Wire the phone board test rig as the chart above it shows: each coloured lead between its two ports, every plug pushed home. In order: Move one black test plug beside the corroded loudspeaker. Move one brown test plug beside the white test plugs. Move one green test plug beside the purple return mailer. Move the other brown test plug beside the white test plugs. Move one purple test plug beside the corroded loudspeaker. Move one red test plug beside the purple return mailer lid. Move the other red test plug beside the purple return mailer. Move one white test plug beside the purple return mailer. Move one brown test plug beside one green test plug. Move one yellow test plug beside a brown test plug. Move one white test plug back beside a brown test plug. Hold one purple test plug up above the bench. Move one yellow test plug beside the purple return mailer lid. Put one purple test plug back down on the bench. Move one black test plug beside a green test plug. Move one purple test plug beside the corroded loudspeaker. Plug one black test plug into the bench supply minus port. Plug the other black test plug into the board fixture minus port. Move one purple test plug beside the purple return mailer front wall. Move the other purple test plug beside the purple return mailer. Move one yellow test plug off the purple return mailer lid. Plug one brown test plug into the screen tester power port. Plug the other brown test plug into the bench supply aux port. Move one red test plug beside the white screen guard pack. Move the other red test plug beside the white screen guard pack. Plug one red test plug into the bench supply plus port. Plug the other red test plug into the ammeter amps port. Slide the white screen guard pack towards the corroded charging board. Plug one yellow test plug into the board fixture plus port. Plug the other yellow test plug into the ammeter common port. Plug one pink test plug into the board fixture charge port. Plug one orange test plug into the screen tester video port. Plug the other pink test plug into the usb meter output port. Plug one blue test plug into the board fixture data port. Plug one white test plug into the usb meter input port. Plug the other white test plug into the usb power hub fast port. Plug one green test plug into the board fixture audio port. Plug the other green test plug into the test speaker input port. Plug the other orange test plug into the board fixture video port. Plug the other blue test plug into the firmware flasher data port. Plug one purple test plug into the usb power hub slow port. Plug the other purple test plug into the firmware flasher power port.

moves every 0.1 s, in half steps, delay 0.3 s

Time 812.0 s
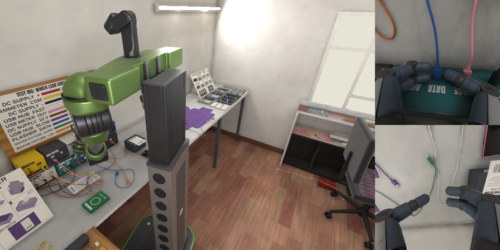C530 R439702603500600500444500417028t500477629i512522630m488522630e453686515 L328734521499599514437510423022t500520629i512481630m488481630e387669455

L545434467
L538410473
L520404484
L500414498
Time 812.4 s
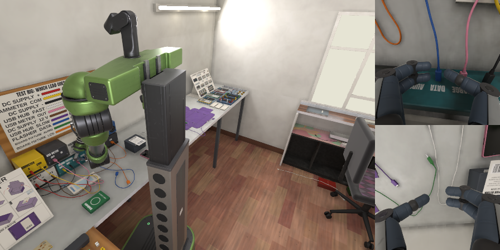C530 R439702603500600500444500417028t500477629i512522630m488522630e453686515 L332729518499599514437510423022t500520629i512481630m488481630e390671452

L491440505
L491466505
hold
hold
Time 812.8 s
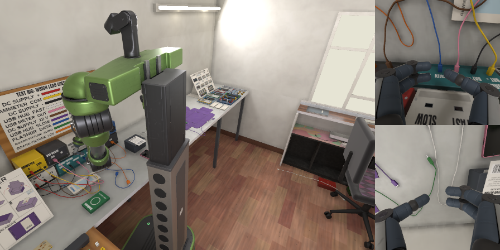C530 R439702603500600500444500417028t500477629i512522630m488522630e453686515 L335715516499599514437510423021t500520629i512481630m488482630e392673449

hold
hold
hold
R508500513500508500500 L514500502506492503500t500501500m500499500
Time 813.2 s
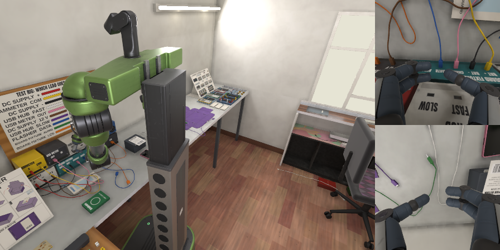C530 R439702603500600500444500417028t500477629i512522630m488522630e453686515 L334712517499599514437510423021t500520629i512481630m488482630e391672451

R518502533500518500500 L529504506511484505500
R533506561500532500500 L543506512517478508500
R546510585500542500500 L550510519521476509500m500499500
R555512608500554500500 L556510521527474510500
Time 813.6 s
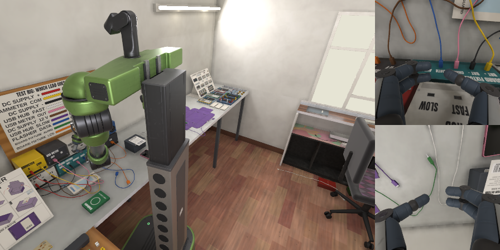C530 R439702603500600500444500417028t500477629i512522630m488522630e453686515 L334712517499599514437510423021t500520629i512481630m488482630e391672451

R561514621500562500500 L559512524529472508500
R566514629500566498500 L562512522534468504500
R568514632502566498500 L566512523536464501500
R570514632502568498500 L570512521537458495500
